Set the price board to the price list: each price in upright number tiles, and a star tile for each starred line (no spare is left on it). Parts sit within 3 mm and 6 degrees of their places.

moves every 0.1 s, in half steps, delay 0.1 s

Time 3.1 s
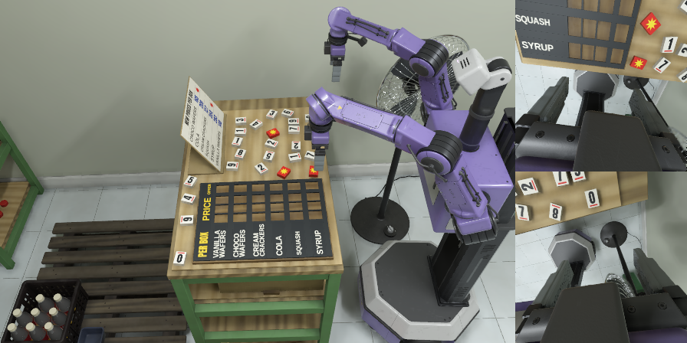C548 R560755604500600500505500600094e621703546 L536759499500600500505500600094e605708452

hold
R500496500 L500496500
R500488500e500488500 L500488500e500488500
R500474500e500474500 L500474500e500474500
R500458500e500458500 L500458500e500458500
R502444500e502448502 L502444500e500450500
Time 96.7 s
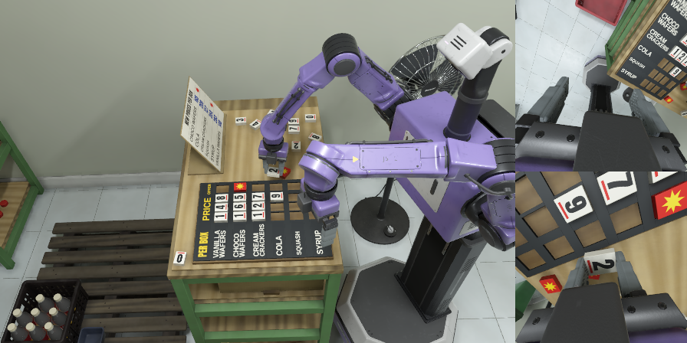C548 R501796515500600501402500519043e548672510 L525717404500600500464500593094e608661397

R505500360498478500500
R505502360498478500500e521516429
R506508366498480500500
R504514377500484500500
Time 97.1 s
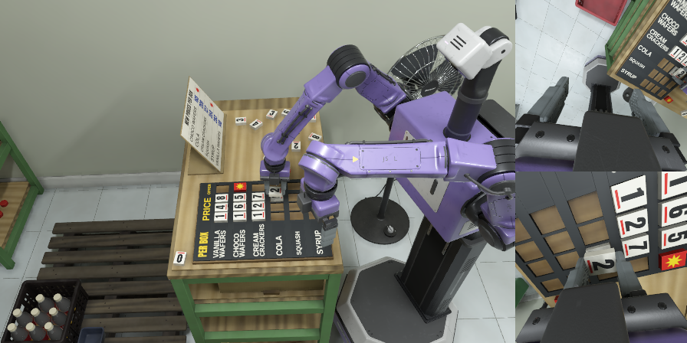C548 R501797493500600501400500507043e551674499 L525717404500600500464500593094e608661397

R504526407500488500500e493526467
R502530440498492500500
R500526471
R500514490498498500500
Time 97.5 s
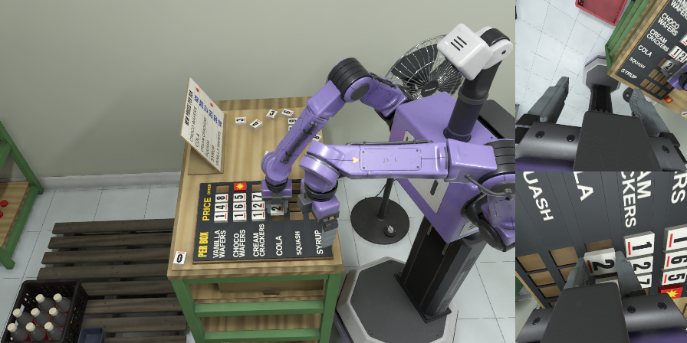C548 R502800478500600501400500500043e551678491 L525717404500600500464500593094e608661397

hold
hold
hold
R500510500
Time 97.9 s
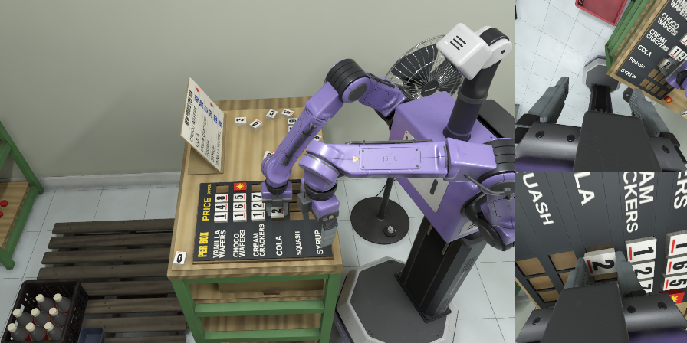C548 R502802477500600500400500499043e550679491 L525717404500600500464500593094e608661397

R500520502500498500500
R500524502
R502522502
R502516502
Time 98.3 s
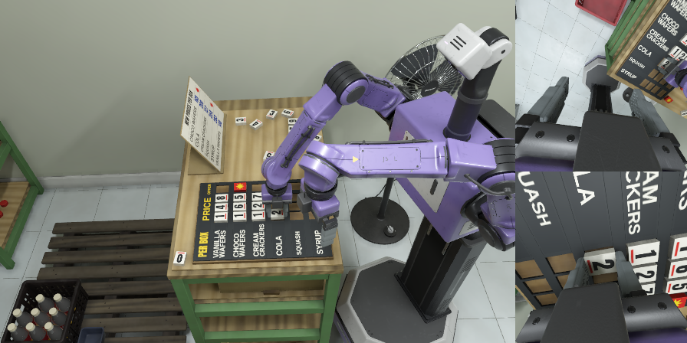C548 R502804478500600500400500499043e549680490 L525717404500600500464500593094e608661397

R502512500
hold
R500504500
hold
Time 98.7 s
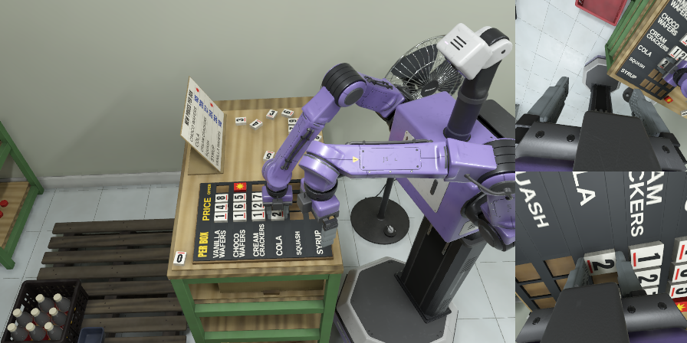C548 R502806477500600500400500499043e548682490 L525717404500600500464500593094e608661397

hold
R500500500500500500511
hold
hold
hold
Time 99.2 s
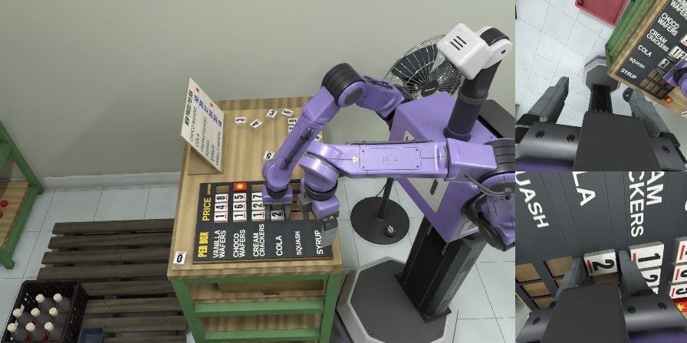C548 R502806477500600500400500498054e548682490 L525717404500600500464500593094e608661397

R501488504
R504468507
R510452531
R519448566
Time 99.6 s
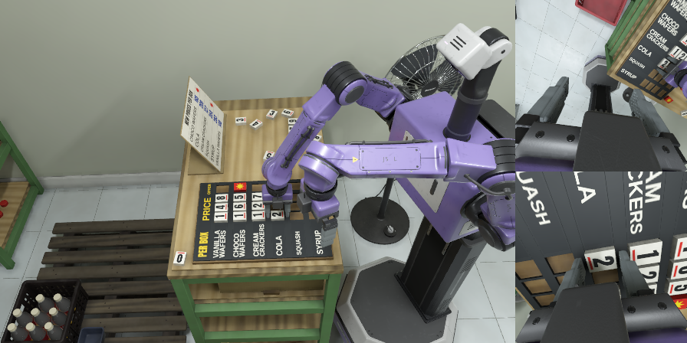C548 R503804478500600500400500498054e548681491 L525717404500600500464500593094e608661397

R530458600
R539470623500502500500
R541482635e513460575
R544490638e509466578
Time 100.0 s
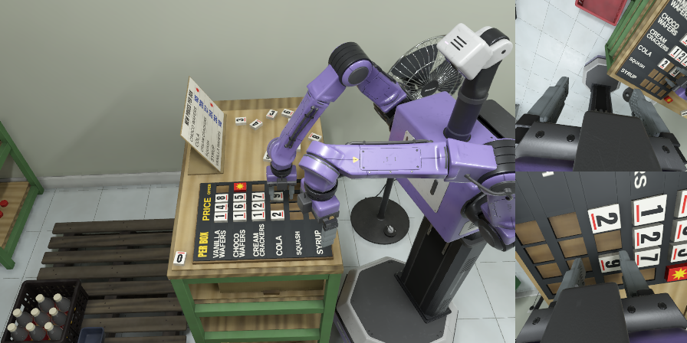C548 R507797494499600500400499499054e552672500 L525717404500600500464500593094e608661397

R544494638e508472580
R544496638e508478584
R544496640502502498500
R544498640
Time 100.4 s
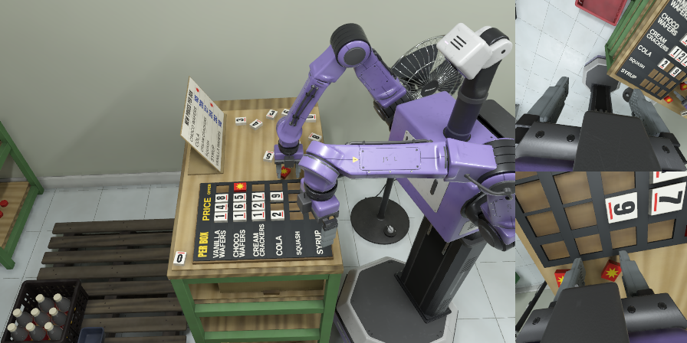C548 R514796516499600500400499499054e553667513 L525717404500600500464500593094e608661397

R544500640
R542502641
R542502641
R542502642502502500500
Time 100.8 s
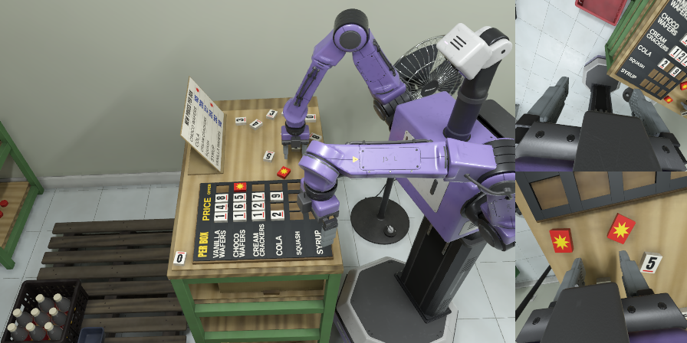C548 R521796539500600499400500500054e556665528 L525717404500600500464500593094e608661397

R544502642
R544504642
R542504642e528512578
R542506642e522516571
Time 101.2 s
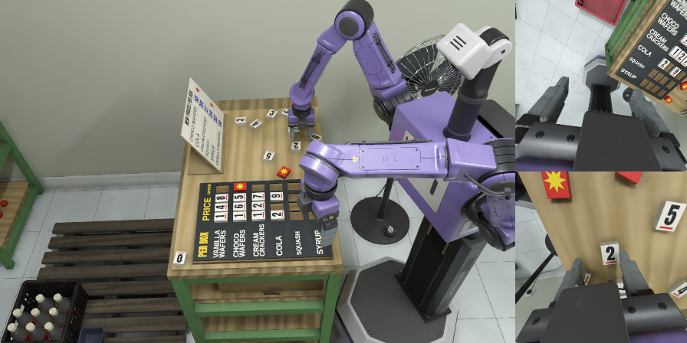C548 R527796561500600499400500501054e560666543 L525717404500600500464500593094e608661397

R543508644502502500500e512520559
R543508644e502524551
R542512641e492530544
R539516635e484536544
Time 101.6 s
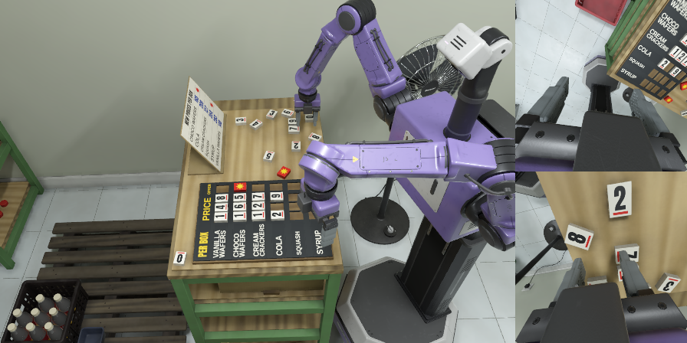C548 R534798583500600499400500502054e563669555 L525717404500600500464500593094e608661397

R533522616e481538540
R525530585e483538540
R514528552
R507520525
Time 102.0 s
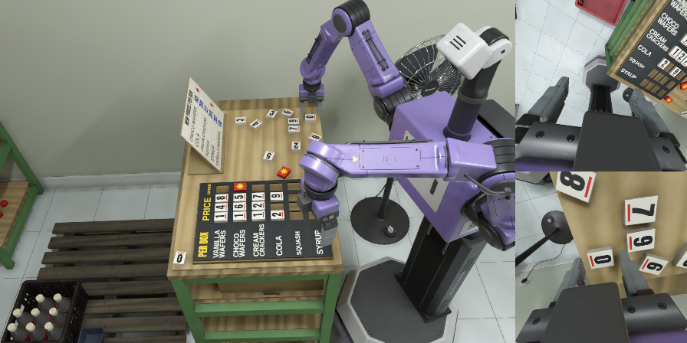C548 R539802601500600499400500502054e561675562 L525717404500600500464500593094e608661397

R502508510
hold
hold
hold
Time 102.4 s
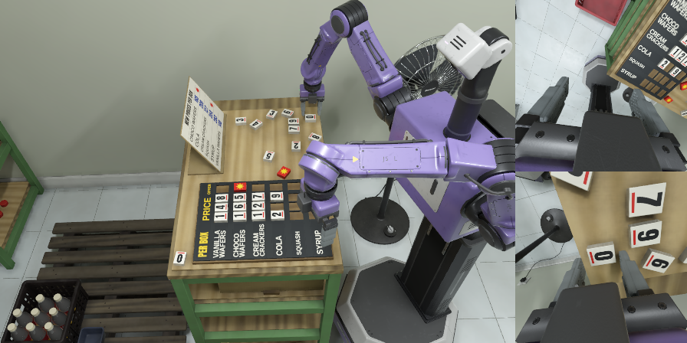C548 R540804603500600500400500502054e560677564 L525717404500600500464500593094e608661397

R500514500
R498530500500502500500
R500536498
R500534500
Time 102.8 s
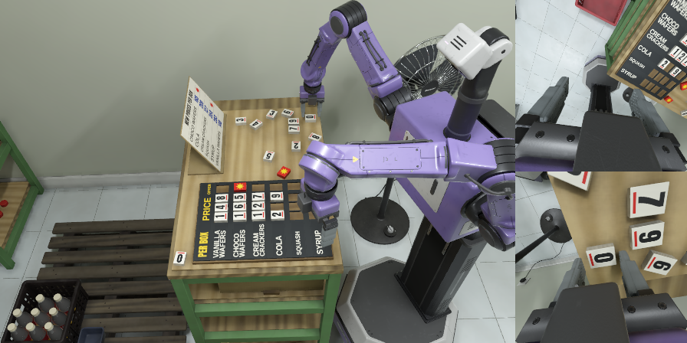C548 R540806603500600500400500502054e560678565 L525717404500600500464500593094e608661397

R500522500
hold
hold
R500500500500500500460
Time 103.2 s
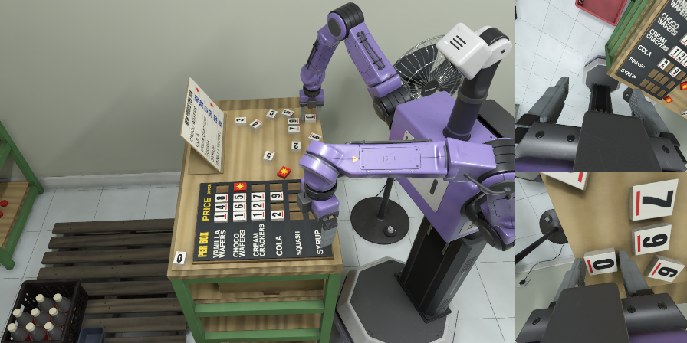C548 R540810603500600500400500503054e559681567 L525717404500600500464500593094e608661397

R500500500500500500460
R500500500500500500460
R500500500500500500490
R500496498500500500490
R499476496500500500490
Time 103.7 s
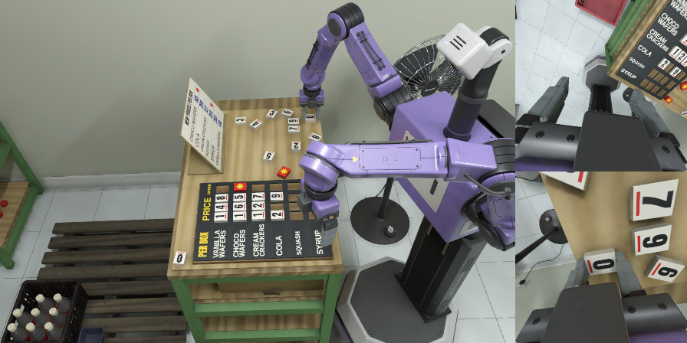C548 R540810603500600500400500503043e559681567 L525717404500600500464500593094e608661397

R497456486
R487444456
R474444418
R463456385500498500500
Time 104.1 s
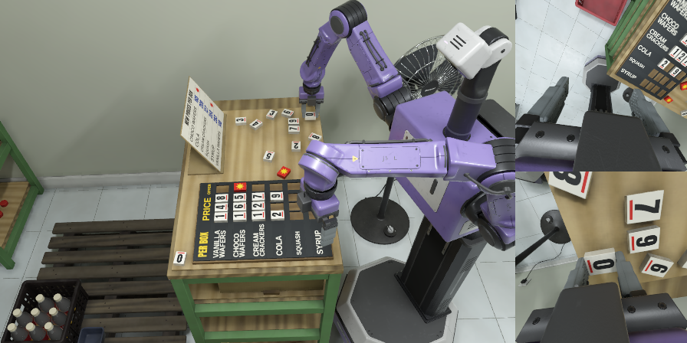C548 R539803599500600500400500503043e560677564 L525717404500600500464500593094e608661397

R458468368
R456480360e477468407
R454486358e475476407
R454492358498498500500e477482407
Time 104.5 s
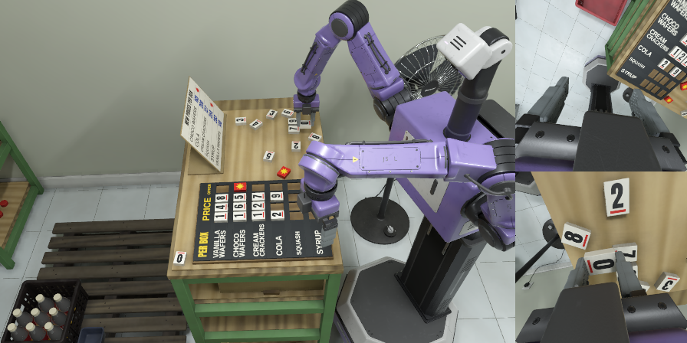C548 R532798579500600501400500502043e558670550 L525717404500600500464500593094e608661397

R455494356
R455494356
R453494356
R453496356
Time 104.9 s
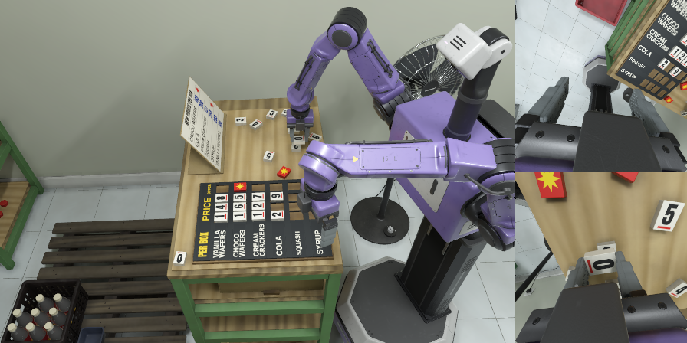C548 R524797556500600501400500501043e554667534 L525717404500600500464500593094e608661397

R453496356498498500500
R453498356e497508401
R453498356
R453500354498498500500
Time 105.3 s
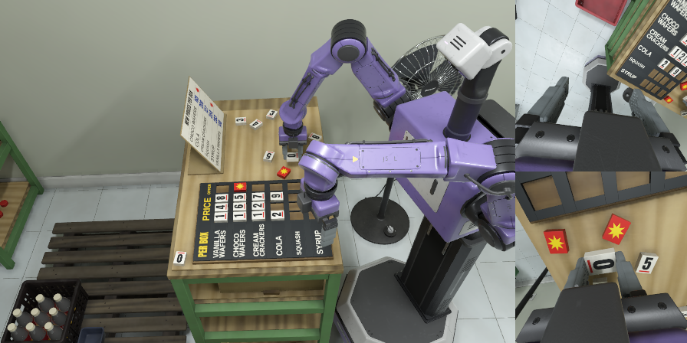C548 R517796533500600501400500500043e553667518 L525717404500600500464500593094e608661397

R451500355
R451500355
R451504355
R454508358498498500500
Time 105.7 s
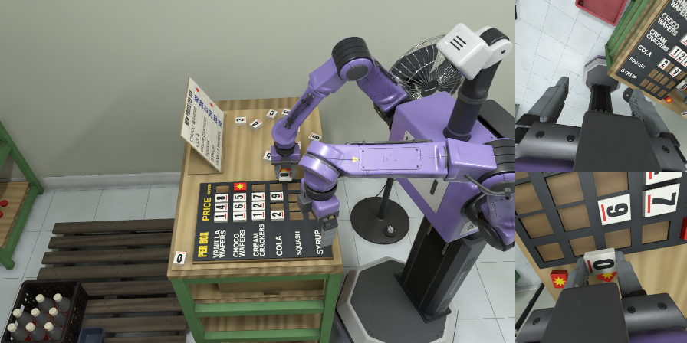C548 R509796510500600501400500500043e554670502 L525717404500600500464500593094e608661397

R458514370e493534444
R466522399e482532469
R477528433e474526491
R487524466
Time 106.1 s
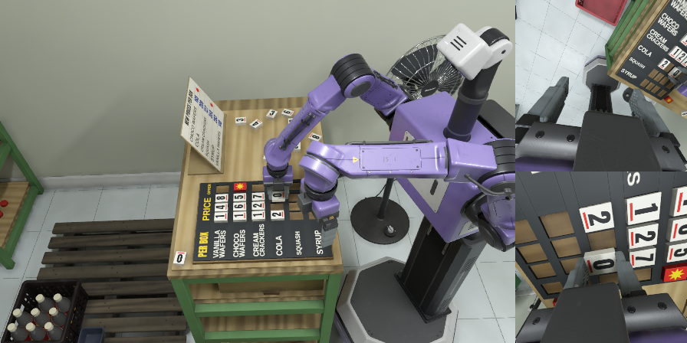C548 R503799491500600501400500499043e553676492 L525717404500600500464500593094e608661397

hold
hold
hold
hold
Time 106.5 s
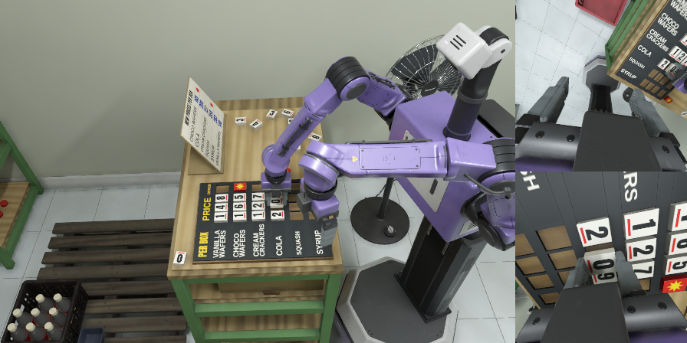C548 R502802488500600500400500499043e550678492 L525717404500600500464500593094e608661397

hold
R500510500
R502520500
R502526500
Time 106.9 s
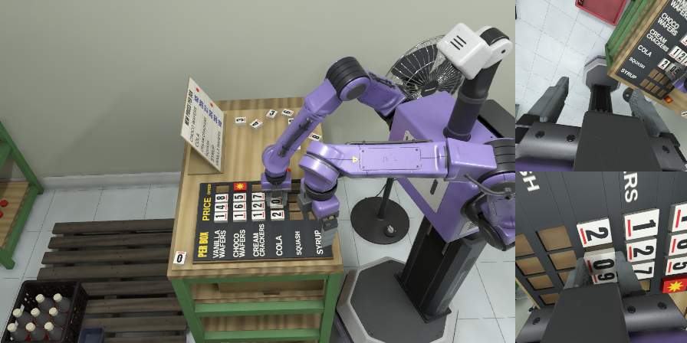C548 R502802488500600500400500499043e550678492 L525717404500600500464500593094e608661397

R500522500
R500516500
R500512500
hold
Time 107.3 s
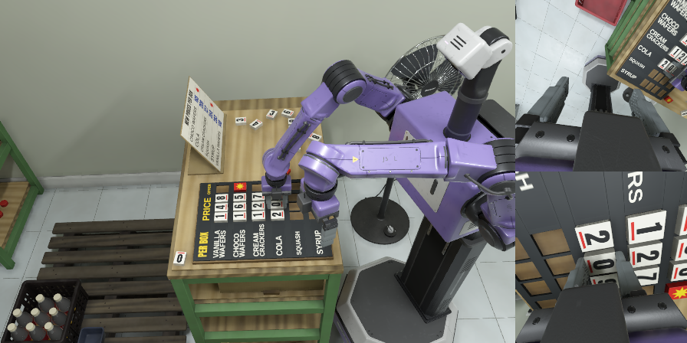C548 R502806488500600500400500499043e548680492 L525717404500600500464500593094e608661397

hold
hold
R500502500500500500511
hold
hold
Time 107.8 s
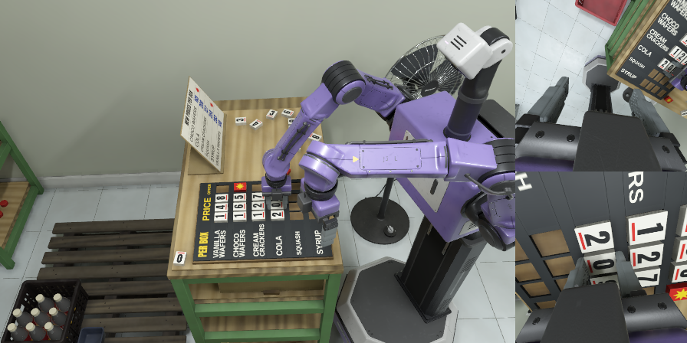C548 R502806488500600500400500499048e547681492 L525717404500600500464500593094e608661397

hold
R500496502
R499478506
R497458515
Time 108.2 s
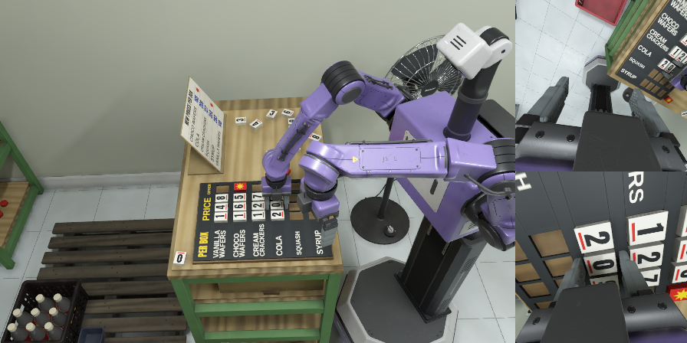C548 R502806488500600500400500499054e547681492 L525717404500600500464500593094e608661397

R487448547
R475450582
R466462615500498500500
R461476632e478488574
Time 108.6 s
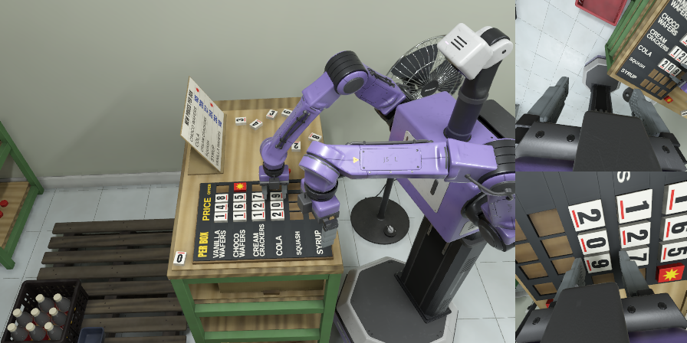C548 R500799496500600500400500499054e549676496 L525717404500600500464500593094e608661397

R460486638e472498577
R460492640e470504577
R460494640500498500500e469510580
R459496641e469516582
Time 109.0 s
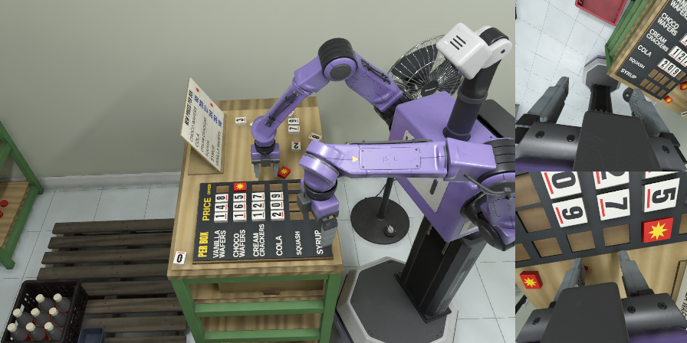C548 R493796518500600500400500498054e545675509 L525717404500600500464500593094e608661397

R459500641
R459502643502498500500
R459502643
R459502641502498502500
